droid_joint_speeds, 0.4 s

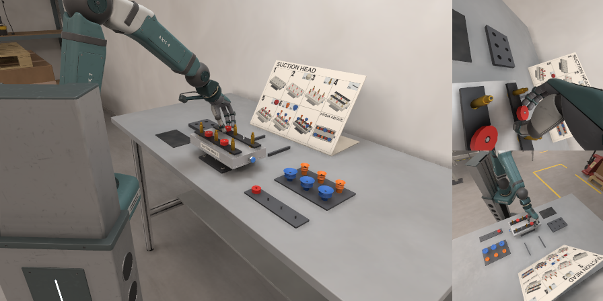R joints 43 7 124 9 -27, 418 -341 102, -11 -28 -95, 93 -37 0, 36, tips 17 21 124, 24 71 126, 6 72 125. Torso joints 529. Base. Camera -639 -385 511, 90 4 -43, 4 -100 -1

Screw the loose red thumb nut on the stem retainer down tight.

[-0.02, -0.01, 0.02, -0.06, -0.14, 0.64, 0.000, 0.000, 0.000, 0.000, 0.000, 0.000, 0.000, 0.000, 0.000, 0.000, 0.000, 0.000, -0.002]
